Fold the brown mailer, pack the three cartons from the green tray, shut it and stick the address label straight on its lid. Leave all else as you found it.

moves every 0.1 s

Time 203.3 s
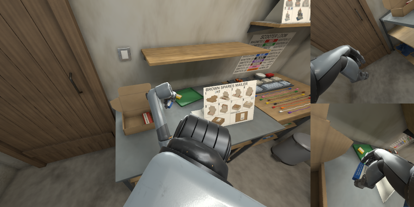C542 R521623384507600504546493588054t517511624i527582624m506582624r487542557e519627288 L374618221495599516532517407030t517477624i526430624m506430625r487460566e435560119 E441542

R446500471496487503500e502502487
R446502474497486505500e510502491
R445504476497485506500e513501496
R444505478497483507500e521499504
R443507481497482509500e529498512
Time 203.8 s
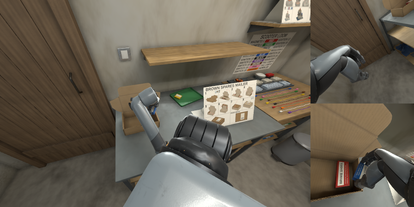C542 R491624370499600500521501598054t517511624i527582624m506582624r487542557e525627284 L374618221495599516532517407030t517477624i526430624m506430625r487460566e435560119 E441542

R443510484498481510500e534496519
R443512486499479511500e531494519
R444514488499478512500e516496510
R450514492500478513500e505499501
R459512495501480512500
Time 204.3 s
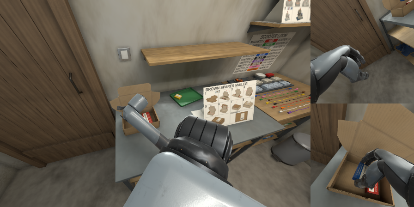C542 R461631364481598494483503599054t517511624i527582624m506582624r487542557e536626291 L374618221495599516532517407030t517477624i526430624m506430625r487460566e435560119 E441542

R476507497501488508500
R492503499
hold
hold
R499517500e509499497
